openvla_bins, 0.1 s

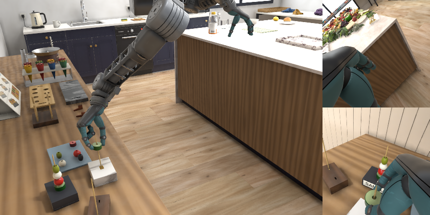R -225 127 953, 28 96 4, -77 25 -59, 16, tips 16 25 124, 16 65 125, 6 45 62, -10 43 56. L 408 -379 1421, 4 91 41, -99 11 -14, 96, tips 15 12 123, 21 -106 124, 4 -106 125, -13 -107 122. Base. Camera 632, -4 -91 -41

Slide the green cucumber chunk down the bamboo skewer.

129 137 131 128 128 128 2 128 128 128 128 128 128 128 128 128 128 128 128 128 128 128 128 128 128 255 128 128 128 128 128 128 128 128 128 128 128 128 128 128 128
